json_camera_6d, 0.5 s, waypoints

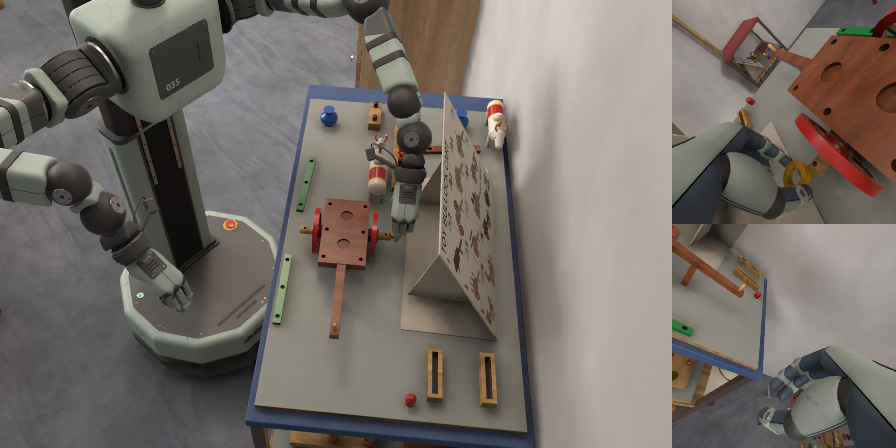R -280 133 1150, 5 67 74, 80 42 -43, 18, tips 13 24 105, 19 55 106, 5 54 106, -9 33 55. L 127 12 1380, -4 62 79, 9 -78 62, 14, tips 14 -22 105, 12 -60 106, 6 -37 58, -8 -35 51. Base. Camera 1171, 2 -62 -78
{"right": {"position": [-0.280, 0.133, 1.150], "rotation": [0.593, -0.619, 0.514, 0.803, 0.417, -0.425], "gripper": 0.018, "thumb": [0.013, 0.024, 0.105], "index": [0.019, 0.055, 0.106], "middle": [0.005, 0.054, 0.106], "ring": [-0.009, 0.033, 0.055]}, "left": {"position": [0.127, 0.012, 1.380], "rotation": [-0.995, -0.094, 0.028, 0.091, -0.781, 0.618], "gripper": 0.014, "thumb": [0.014, -0.022, 0.105], "index": [0.012, -0.060, 0.106], "middle": [0.006, -0.037, 0.058], "ring": [-0.008, -0.035, 0.051]}, "base": [0.000, 0.000, 0.000]}

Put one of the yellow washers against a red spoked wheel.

{"right": {"position": [-0.279, 0.132, 1.150], "rotation": [0.593, -0.619, 0.514, 0.803, 0.416, -0.425], "gripper": 0.018, "thumb": [0.013, 0.024, 0.105], "index": [0.019, 0.055, 0.106], "middle": [0.004, 0.053, 0.106], "ring": [-0.009, 0.033, 0.056]}, "left": {"position": [0.130, 0.016, 1.385], "rotation": [-0.991, -0.135, -0.024, 0.091, -0.779, 0.620], "gripper": 0.000, "thumb": [0.013, -0.025, 0.104], "index": [0.012, -0.056, 0.105], "middle": [0.005, -0.037, 0.058], "ring": [-0.008, -0.035, 0.052]}, "base": [0.000, 0.000, -0.001]}
